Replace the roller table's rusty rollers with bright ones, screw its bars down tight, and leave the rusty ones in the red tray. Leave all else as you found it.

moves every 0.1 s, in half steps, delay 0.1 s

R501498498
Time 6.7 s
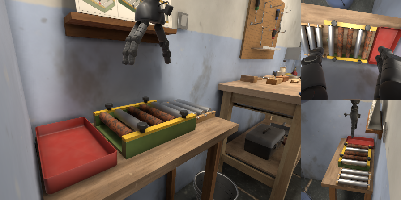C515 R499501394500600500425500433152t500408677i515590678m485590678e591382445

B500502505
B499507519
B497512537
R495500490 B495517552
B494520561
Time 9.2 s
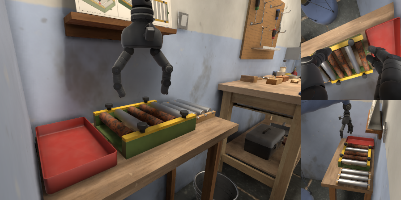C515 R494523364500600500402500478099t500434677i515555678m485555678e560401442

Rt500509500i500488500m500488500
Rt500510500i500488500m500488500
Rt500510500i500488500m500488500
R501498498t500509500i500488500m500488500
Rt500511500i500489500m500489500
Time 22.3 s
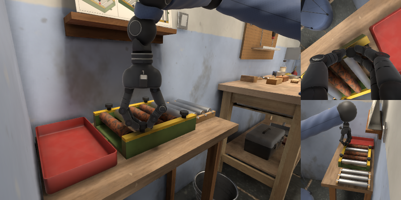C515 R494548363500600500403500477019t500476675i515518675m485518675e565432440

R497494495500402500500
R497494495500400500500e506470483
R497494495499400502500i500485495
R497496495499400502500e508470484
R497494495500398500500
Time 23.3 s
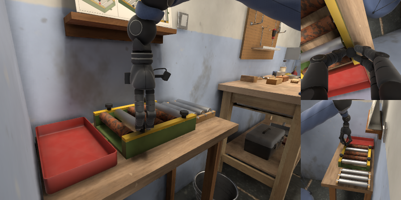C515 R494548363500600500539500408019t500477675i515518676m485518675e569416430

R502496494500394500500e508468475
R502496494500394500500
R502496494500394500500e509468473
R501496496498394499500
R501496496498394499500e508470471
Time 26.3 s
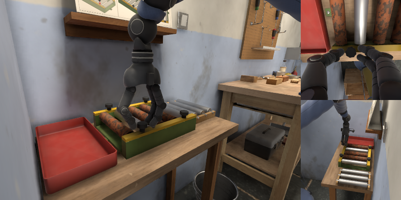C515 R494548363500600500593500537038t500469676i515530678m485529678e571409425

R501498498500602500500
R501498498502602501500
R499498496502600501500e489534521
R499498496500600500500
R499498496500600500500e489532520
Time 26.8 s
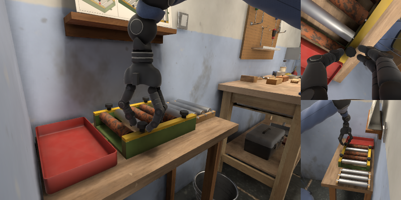C515 R494547363500600499580500440038t500469676i515530678m485529678e569417432

R501500496501602498500
R501498496503598499500e490524511
R501500496502592501500e494512504
R499498496500590500500
R499498497500594500500e493526515
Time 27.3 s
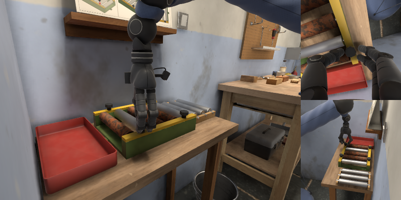C515 R494548362500600500504500400038t500469676i515530678m485529678e567423435

R500498500500600500500
R501498498500602500500e491530514
R501498498501600498500
R501498498501600498500
R501498498502600501500e491534514
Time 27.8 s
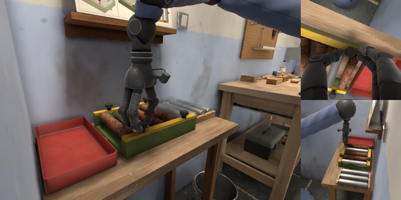C515 R494548363500600499429500430038t500469676i515530678m485529678e565431439

R501498498502600501500e492526510
R499498496502602501500
R501498498500582500500t500508500i500491500m500492500e496518507
R501500498500544500500t500511500i500488500m500489500e502500501
R501496498500516500500t500511500i500489500m500489500
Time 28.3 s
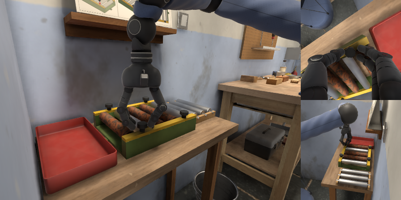C515 R494548363500600500400500497028t500473677i515523678m485524678e565434441

Rt500504498i500499499m500499499
Rt500513494i500495496m500495497
Rt500520490i500489494m500490494
Rt500524489i500486494m500487494
R497496495500478500500t500524489m500488495e502490494
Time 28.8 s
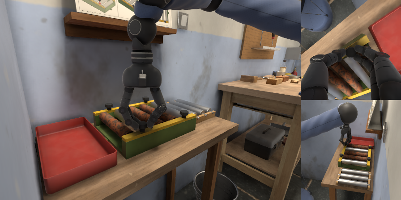C515 R494548363500600500400500500020t500476676i515518676m485518675e565434441

R497496495500438500500t500527488i500483494m500484495
R497496495500410500500e504474487
R497494495499402502500
R497496495499400502500m500485494e506474487
R497496495500398500500
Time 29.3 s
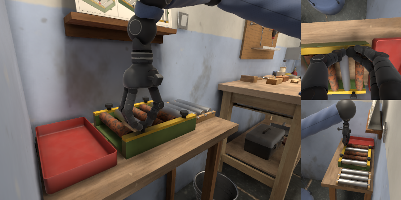C515 R494548363500600500432500427019t500476676i515518676m485517676e566428438

R498496493500398500500e504472482
R498496493500398500500
R500496494500396500500e506472481
R500496494500396500500
R500496494500396500500e507470479
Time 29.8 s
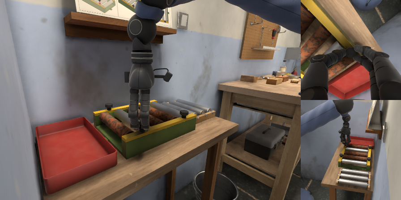C515 R494548363500600500508500400019t500476676i515518676m485517676e568420433

R500496494500394500500
R500496494500394500500e508468477
R501496496498394499500
R501496496498394499500e508468475
R501496496500394500500
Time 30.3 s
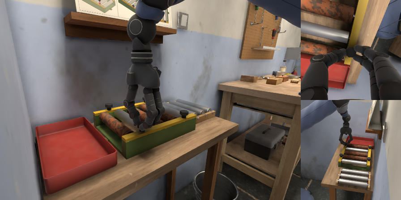C515 R494548363501600500586499449019t500477675i515518676m485517676e570412427

R501496496499396502500
R501496496499396502500e509472473
R501496496500396500500
R501496496500396500500e507470467
R501496498500398500500
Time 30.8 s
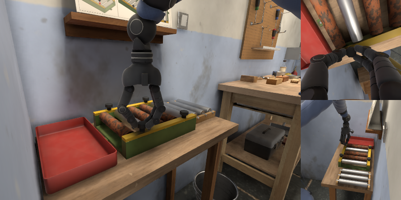C515 R494548363500600500587500549019t500477675i515519677m485518676e572403418

R501496498499398502500e506472468
R501496498498398499500
R500496500498398499500e505474466
R498496499500398500500
R498496499499398502500
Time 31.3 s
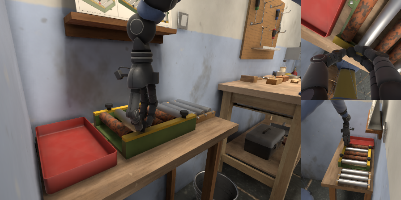C515 R494548363501600500521499598019t500477675i515519677m485518676e574395408

R498496499497398501500e507478462
R498496499498398499500
R496496499500398500500t500525489
R496496499499426502500t500512495i500492497m500492497
R496496499499470502500t500499500i500500501m500500501e498504506
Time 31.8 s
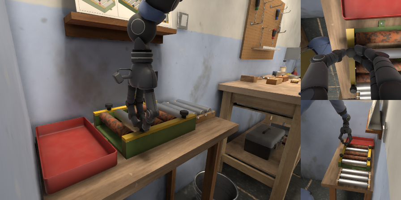C515 R494547363500600500437500577020t500476676i515519677m485518676e576389398

R496498499500524500500t500499500i500502500m500502500e487538563
R497498497500570500500t500498500i500503500m500503500e482560595
R498498499500596500500t500498500i500504500m500504500
R501498498500602500500t500496500i500507501m500507501
R502498494502602501500t500495500i500507501m500507501
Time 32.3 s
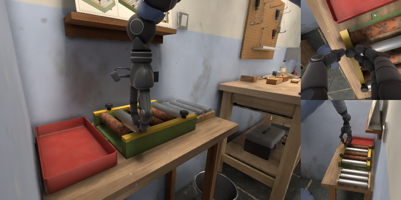C515 R494547363500600500491500600029t500471676i515523677m485523677e573399414

R504498495502602501500t500497500i500506501m500506501
R503498497500602500500e488532534
R501498498500602500500
R501498498500600500500i500501500
R501500496501600498500i500501500m500501500e488536528
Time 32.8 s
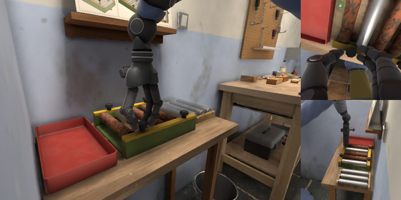C515 R494547363500600500575501566038t500468676i515529678m485529678e571407424

R501498496501602498500
R501498496502602501500
R501498498502600501500e490532524
R501498496502600501500
R499498496501600498500
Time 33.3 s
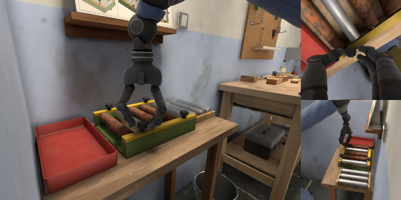C515 R494547363500600500598500478039t500468676i515529678m485530678e569416431

R499498496500600500500e489534520
R499498497500596500500
R501498496502590501500e493518508
R501500496501592498500e493512502
R501498496501596498500
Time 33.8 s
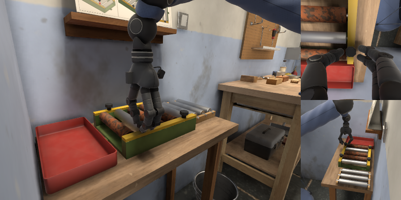C515 R494547363500600500537500407039t500468676i515529678m485530678e568421434

R501498498500600500500e491528514
R501498498502600501500
R501498498502600501500
R499498497500602500500e490534516
R499498497500602500500
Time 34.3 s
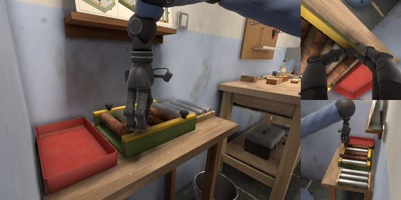C515 R494547363500600500456500410039t500468676i515529678m485530678e566429439

R499498497500600500500
R501500498501600498500e492530512
R501498498501600498500
R501498498502600501500t500501500i500498500m500499500
R501498496502574501500t500509500i500490500m500490500e496514505
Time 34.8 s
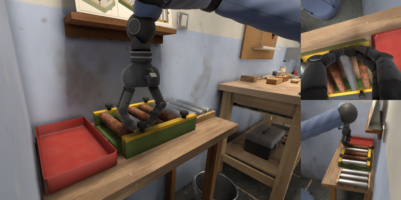C515 R494547363500600500402500482039t500468676i515529678m485530678e564437442

R501498498500538500500t500511500i500488500m500489500e501490496
R501496496500512500500t500511500i500494500m500490500
Rt500503498i500500499m500501499
Rt500511495i500495497m500496497
Rt500520490i500487494m500488494
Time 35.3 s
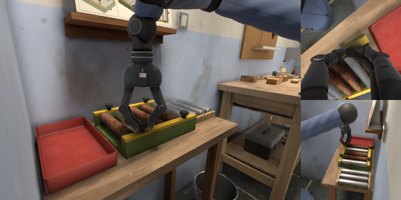C515 R494547363500600500400500499021t500475676i515519677m485519676e564435441

Rt500525488i500484493m500485493
R497496497500470500500m500487495
R497496497500432500500t500527489i500483494m500484495e503482491
R497494495499408502500
R497494495499400502500e506474487
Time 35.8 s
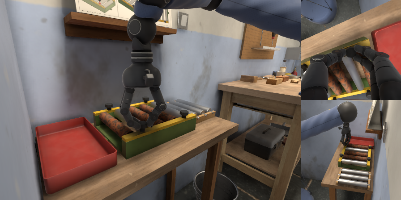C515 R494547363500600500412500452019t500476676i515518676m485518676e565432440

R497496495500400500500t500527488m500484494
R497496495500400500500e506472483
R497496495500400500500
R499496496500398500500e507472485
R499496496498396499500
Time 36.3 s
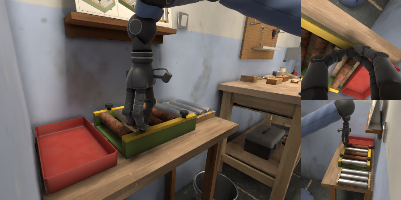C515 R494547363500600500484500401019t500476676i515518676m485517676e567424436

R499496496500394500500e508472484
R500496494499394502500
R500496494500394500500e508468477
R499496496500394500500
R499496496500394500500e508468477
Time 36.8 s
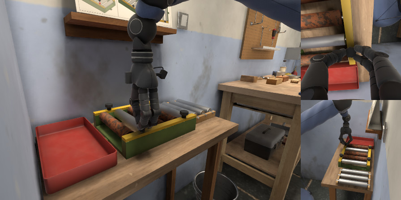C515 R494547363500600500564500423019t500477676i515518677m485518676e569416430

R501496496498396499500
R501496496500396500500e506468475
R501496496500396500500
R501496496500396500500e508468471
R501498498498396499500
